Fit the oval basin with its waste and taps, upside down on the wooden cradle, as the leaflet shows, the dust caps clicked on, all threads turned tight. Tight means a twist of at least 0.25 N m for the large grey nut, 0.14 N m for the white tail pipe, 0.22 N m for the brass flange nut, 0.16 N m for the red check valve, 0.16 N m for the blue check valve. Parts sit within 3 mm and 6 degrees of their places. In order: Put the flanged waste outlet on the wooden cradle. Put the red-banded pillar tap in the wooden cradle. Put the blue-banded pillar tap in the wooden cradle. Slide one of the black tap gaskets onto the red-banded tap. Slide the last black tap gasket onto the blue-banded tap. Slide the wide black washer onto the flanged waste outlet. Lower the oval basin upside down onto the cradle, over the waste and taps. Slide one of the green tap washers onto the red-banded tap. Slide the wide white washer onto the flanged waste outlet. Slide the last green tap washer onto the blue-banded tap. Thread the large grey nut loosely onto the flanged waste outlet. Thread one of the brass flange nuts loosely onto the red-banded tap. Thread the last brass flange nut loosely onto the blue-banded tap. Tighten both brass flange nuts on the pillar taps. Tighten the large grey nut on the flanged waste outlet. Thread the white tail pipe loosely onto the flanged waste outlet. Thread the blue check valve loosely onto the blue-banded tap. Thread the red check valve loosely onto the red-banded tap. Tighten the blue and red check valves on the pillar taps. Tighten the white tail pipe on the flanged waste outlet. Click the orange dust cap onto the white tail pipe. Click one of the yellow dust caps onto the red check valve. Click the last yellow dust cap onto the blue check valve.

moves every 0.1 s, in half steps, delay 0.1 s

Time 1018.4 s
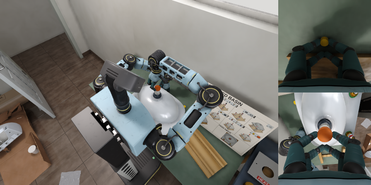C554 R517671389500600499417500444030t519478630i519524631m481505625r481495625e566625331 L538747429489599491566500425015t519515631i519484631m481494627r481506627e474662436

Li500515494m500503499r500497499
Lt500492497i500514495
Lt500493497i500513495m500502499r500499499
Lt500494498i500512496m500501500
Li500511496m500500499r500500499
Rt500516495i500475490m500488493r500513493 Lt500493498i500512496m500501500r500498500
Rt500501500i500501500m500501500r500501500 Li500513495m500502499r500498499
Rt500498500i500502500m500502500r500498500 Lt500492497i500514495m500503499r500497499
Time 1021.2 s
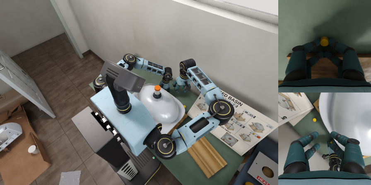C554 R565699396499600500400499492029t519477631i519522631m481522631r481478631e579642320 L538747429489599491566500425015t519515631i519484631m481493628r481507628e474662436

R566648506500520498500
R546644503503514496500
R526632500503508496500
R510608500
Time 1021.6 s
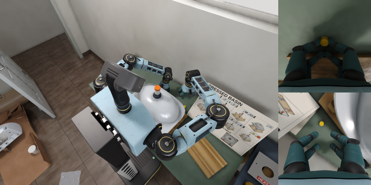C554 R575723397499600499400499503029t519477631i519522631m481522631r481478631e579653322 L538747429489599491566500425015t519515631i519484631m481493628r481507628e474662436

R500580498502502498500
R496552499
R496528497
R498512498
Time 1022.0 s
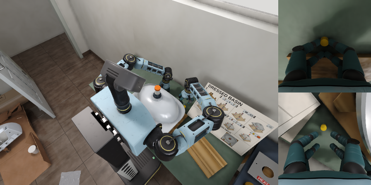C554 R576736397500600500400500504029t519477631i519522631m481522631r481478631e577659323 L538747429489599491566500425015t519515631i519484631m481493628r481507628e474662436

hold
hold
hold
R502516498
R505532497
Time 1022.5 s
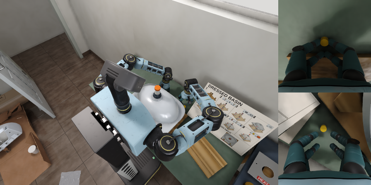C554 R576737397500600500400500504029t519477631i519522631m481522631r481478631e577659323 L538747429489599491566500425015t519515631i519484631m481493628r481507628e474662436

R505546495
R501550496
R500544498
R498532498t500505500i500495500m500496500r500505500
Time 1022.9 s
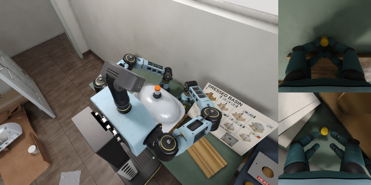C554 R577744397500600500400500504029t519477631i519522631m481522631r481478631e576663324 L538747429489599491566500425015t519515631i519484631m481493628r481507628e474662436

R500518498
R498508498t500505500m500495500r500505500
Rt500505500i500495500m500495500r500505500
Rt500502500i500499500m500498500r500501500
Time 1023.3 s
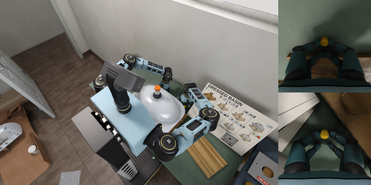C554 R577748397500600500400500504020t519482631i519518631m481518631r481483631e576665325 L538747429489599491566500425015t519515631i519484631m481493628r481507628e474662436

Rt500510496i500484494m500485494r500515494
Rt500519490i500470484m500472485r500528484
Rt500522489i500466481m500470483r500530482
Rt500517493i500472485m500484491r500516491
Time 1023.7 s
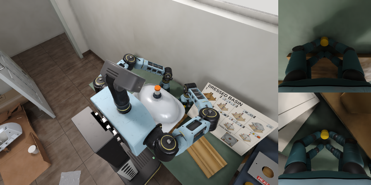C554 R577748397500600500400500504014t519486629i519516630m481506626r481495626e576665325 L538747429489599491566500425015t519515631i519484631m481493628r481507628e474662436

Rt500511496i500479491m500492496r500509496
Rt500506499i500486495m500499500r500502500
Rr500502500
Ri500487496m500499500r500502500
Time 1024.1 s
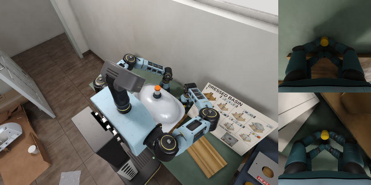C554 R577748397500600500400500504015t519484630i519516630m481507627r481494627e576665325 L538747429489599491566500425015t519515631i519484631m481493628r481507628e474662436

R498486498t500507498i500488496m500499500r500501500 L498488498
R498462498t500506498i500489497m500500501 L498468498
R498428498t500505498i500491497m500501500r500499500e511458494 L498438498
R498396498m500501500 L498410498
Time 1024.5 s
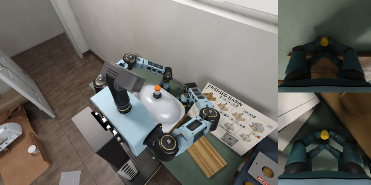C554 R577744397500600500400500504016t519484631i519516631m481508628r481493628e577662324 L538744429489599491566500425015t519515631i519484631m481493628r481507628e473659437

R498368498 L498386498
R498350498t500506498i500489496m500499499r500501499 L498368500
R498340500t500508497i500486494m500496498r500504498 L498356498500500500500e487430506
R498334498t500510496i500484493m500494497r500506497 L498352498
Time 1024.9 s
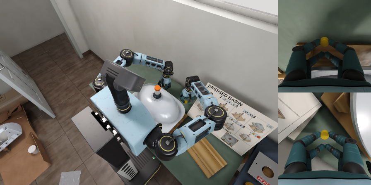C554 R577723396501600501400500504016t519484631i519516631m481508628r481493628e579650320 L538725429490599491566500425015t519515631i519484631m481493628r481507628e469649439

R498334498t500511496i500482492m500492497r500508497 L498352498
R498332498t500512495i500480491m500491496r500509496 L498354498
R498334498m500491496r500509496 L498366498
R498336498 L498384498
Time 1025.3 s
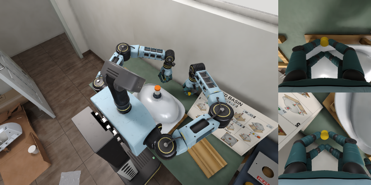C554 R577695396500600501400500504015t519485630i519515631m481507627r481495627e579639319 L538701429490599491566500425015t519515631i519484631m481493628r481507628e467639439

R496348497r500508496 L498414498t500493498
R496368499 L498448498
R496402497
R498442500
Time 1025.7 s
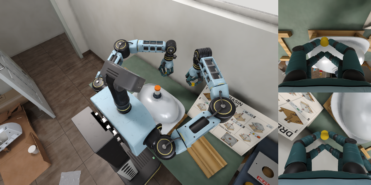C554 R577671396500600501400500504014t519485630i519515631m481506627r481495627e575630321 L538688429490599491566500425015t519515631i519484631m481493628r481507628e467635438

hold
R498492498t500507498i500486495m500497499r500502499
Rt500504499i500491497m500502501r500498501
Lt500493498i500512496m500501500r500499500
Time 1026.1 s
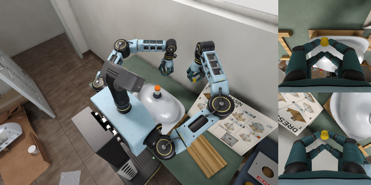C554 R577666396500600500400500504015t519484630i519516631m481507628r481494627e574628321 L538687429490599491566500425015t519515631i519484631m481493628r481507628e467635438

Ri500491497
Lt500494498
Li500511496m500501500r500499500
L498500500i500510496m500499500r500501500
Lt500495498
Li500509497m500499500r500501500
hold
Lt500492498i500511496m500502499r500498499
